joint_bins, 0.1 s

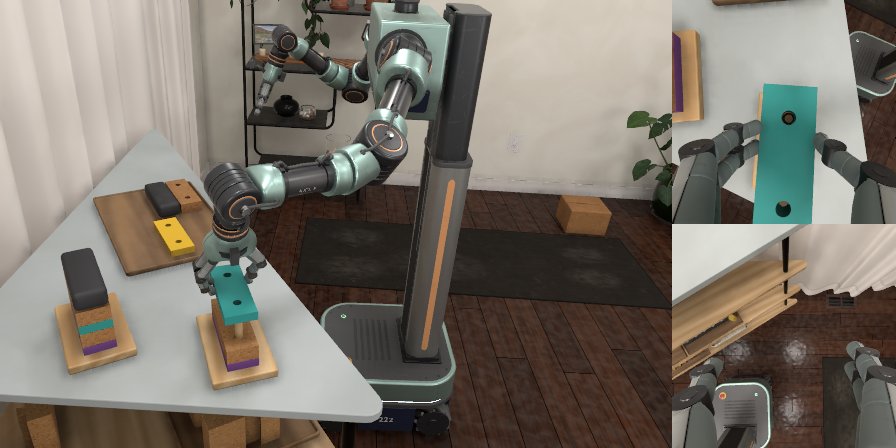R joints 9 40 127 41 -107 113, 469 -337 969, 34 0 -94, 1 -100 0, 126, tips 0 -75 146, 12 74 147, -12 74 147. L joints 24 67 49 77 -100 -14, 414 670 945, 12 -33 -94, -93 -36 0, 51, tips 0 38 145, 12 -30 146, -12 -31 146. Torso joints 708. Base. Camera 251 1523 1546, -3 -87 -48, -100 0 5

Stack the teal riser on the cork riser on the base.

128 128 128 128 128 128 255 128 128 128 128 128 128 128 128 128 128 125 124 125 131 125 74 128 128 128 128 128 128 128 128 128 128 128 128 128
